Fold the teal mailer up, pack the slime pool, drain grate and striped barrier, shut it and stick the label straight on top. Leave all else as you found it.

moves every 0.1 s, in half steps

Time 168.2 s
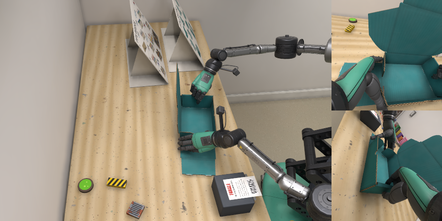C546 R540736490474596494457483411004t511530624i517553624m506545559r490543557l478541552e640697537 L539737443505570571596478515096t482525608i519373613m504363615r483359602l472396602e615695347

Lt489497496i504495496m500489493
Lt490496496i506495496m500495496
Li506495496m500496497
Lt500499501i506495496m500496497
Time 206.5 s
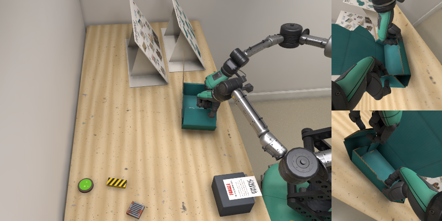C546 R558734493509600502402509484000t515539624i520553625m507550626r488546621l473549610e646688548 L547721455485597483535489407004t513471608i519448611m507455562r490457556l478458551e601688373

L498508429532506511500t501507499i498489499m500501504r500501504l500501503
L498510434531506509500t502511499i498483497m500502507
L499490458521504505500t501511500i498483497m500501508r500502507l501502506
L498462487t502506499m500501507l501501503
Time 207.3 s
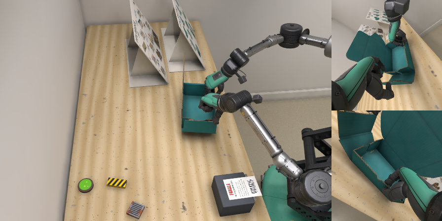C546 R558734493509600502402509484000t515539624i520553625m507550626r488546621l473549610e646688547 L546711446479598501532508405022t516479607i517428608m507457574r490460565l478461558e608689356

Ll500500502
Lm500500501r500500501
hold
Lt500502504i499497506
Ri499483492m498488494 Lt501511513i498487514
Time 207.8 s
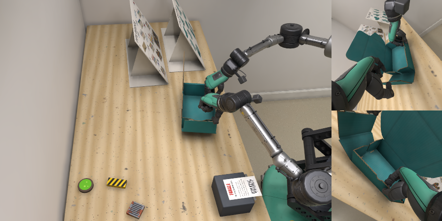C546 R558734493509600502402509484000t515539624i520553625m507550626r488546621l473549610e646688547 L546711446479598501532507405023t517479609i516425612m507457574r490459566l478461559e608689356

Lt500523517i498475516l501500500
Lt499529512i500472509
Lt500522504
Ri495485492m497488492 Lt499511499
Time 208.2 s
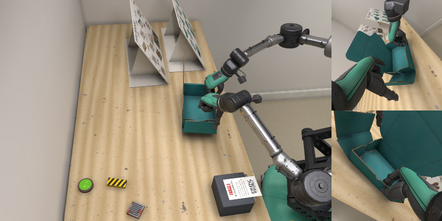C546 R558734493509600502402509485000t517539624i525552625m508550626r488546621l473549610e646688547 L546711446479598501532507405068t517509624i515396624m507457574r490459566l479461559e608689356

Lt498505499
Rm498490494 Lt498502499i500499500
Rt498535482m501494497
hold
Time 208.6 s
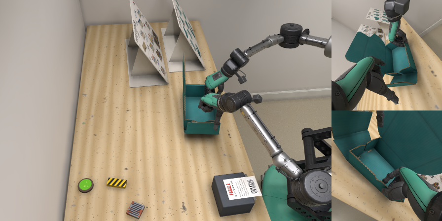C546 R558734493509600502402509485000t517538624i528552624m503548624r488546621l473549610e646688547 L546711446479598501532507405072t515512623i515394624m507457574r490459566l479461559e608689356

Ri492485492
L498500496504498503500t500493501i500504501
L496500488513492509500t500487502i500509502
Rm502491495r501496498 L496502479524486517500t500486501i500511501
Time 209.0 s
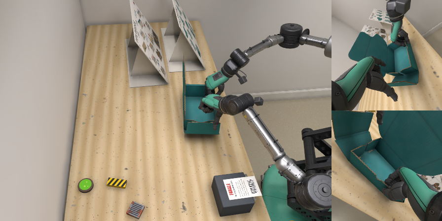C546 R558734492509600502402509484000t515540624i520553624m503550625r488547621l473549610e646688547 L546711444475597506535515407060t515504624i515401625m507457574r490459566l479461559e610690354

L497504477529482519500t500490501i500513501e545512437
L497504477530482521500i500511500
L496504479530482521500i500505500
L496506479530482521500t500499498i500503500
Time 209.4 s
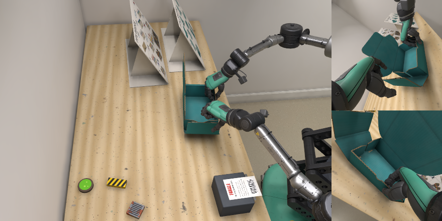C546 R558734492509600502402509484000t515540624i520553624m506550625r488547621l473549610e646688547 L545711440459589522542540419046t515496625i515413626m507457574r490459566l479461559e619693342

L497508481529482519500t500501500i500505500
L497510481529482519500t500502500i499500500
L497514481530484521500t500497500i500499500
L498520483529484522500t501487499i501511499m500500498r500500499l500500499
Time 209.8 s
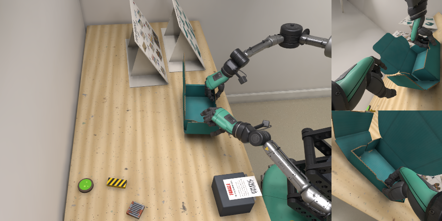C546 R558734492509600502402509484000t515540624i520553624m506550625r488547621l473549610e646688547 L544713436444575534544562435044t515495625i515414626m507457574r490459566l479461559e628698335

L499528485528484520500t501474498i502526497m500500497r500500497l500500497
L497532486529482519500t500502500i500497500m499500500r500501500l500500501
L496532487527484518500t499508500i499488501r500500501l500500501
Ri499485493m499489494 L495530485521484514500t499513500i499483501m500500502
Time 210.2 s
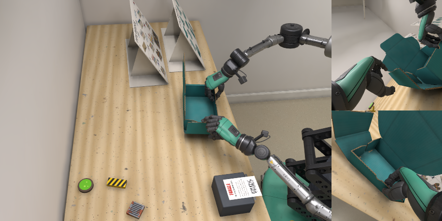C546 R558734492509600502402509484000t515540624i520553624m506550625r488547621l473549610e646688547 L544718434431560540541579454038t515490625i515417626m506457574r490460566l479461559e641717339

L495522489514488511500
L495516494510492506500
R500514504m502491495 L497508499
hold
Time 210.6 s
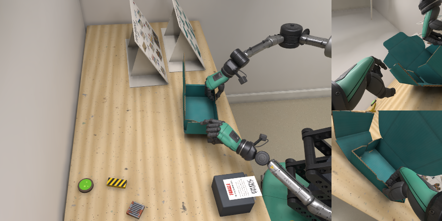C546 R558734492509600502402509483000t514540624i517552624m503550625r488547621l473549610e646688547 L543720432426554540540583460042t515492624i515414626m506457574r490460566l479461559e648728345

hold
hold
hold
Le506516513
Le514526524
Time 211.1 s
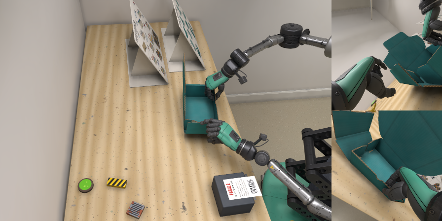C546 R558734492509600502402509483000t514540624i517552624m504550625r488547621l473549610e646688547 L543720432426555540540583460042t515492624i515414626m506457574r490460566l479461559e649729346

Rt500533482i503484493m501490495 Le517528530
Le517526530
Le516528532
Le518528536
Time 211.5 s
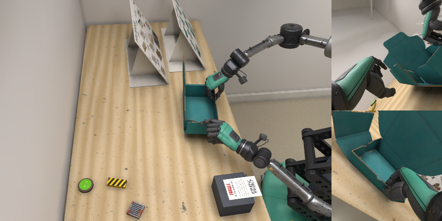C546 R558734492509600502402509483000t514540624i517552624m503550625r488547621l473549610e646688547 L544720432427555540540583460042t515492624i515414626m506457574r490460566l479461559e652735352

L496502502e518526540
Le520528544
Le520528550
Le523530560
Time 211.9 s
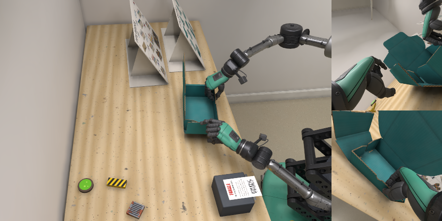C546 R558734492509600502402509483000t514540624i517552624m503550625r488547622l473549610e646688547 L543720432427555541540583460042t515492624i515414626m506457574r490460566l479461559e656740361

Rt499533483 Le524530571
Le524528580
Le523524591
Le520516586
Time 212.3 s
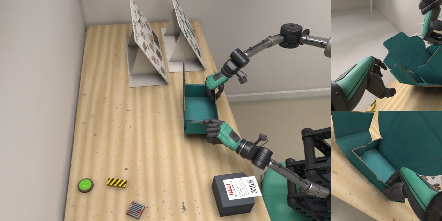C546 R558734492509600502402509483000t514540624i517552624m503550625r488547622l473549610e646688547 L543720432427554541540583460042t515492624i515414626m506457574r490460566l479461559e661746377

hold
hold
hold
L499520516498502501500e498498479
